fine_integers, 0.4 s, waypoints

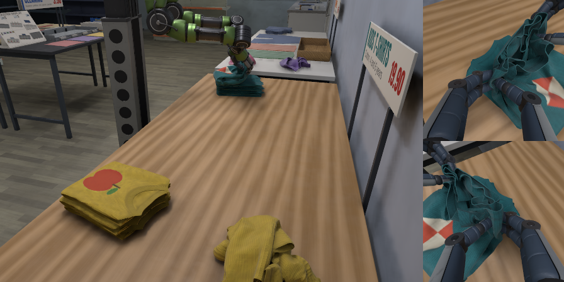R 479 -47 129, 38 51 -77, 81 -58 2, 3, tips 0 -9 144, 12 11 147, -12 11 147. L 471 96 129, 43 -46 -77, -75 -67 -2, 0, tips 0 8 144, 12 -8 146, -12 -7 146. Base. Camera 414 -1572 504, -6 89 -45, 100 7 0
47922,-4702,12883,-24060,-12483,-8791,259,0,-894,14394,1151,1050,14665,-1152,1100,14689,47061,9555,12873,24917,-11268,9047,0,0,824,14414,1151,-779,14602,-1151,-731,14588,0,0,0

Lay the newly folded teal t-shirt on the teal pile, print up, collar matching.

48410,-4652,12463,-24080,-12031,-8289,0,0,2166,12401,1151,-1691,13182,-1151,-1593,13258,47565,9621,12463,24890,-10792,8590,0,0,-2246,12394,1151,1778,13204,-1152,1717,13231,5,8,0
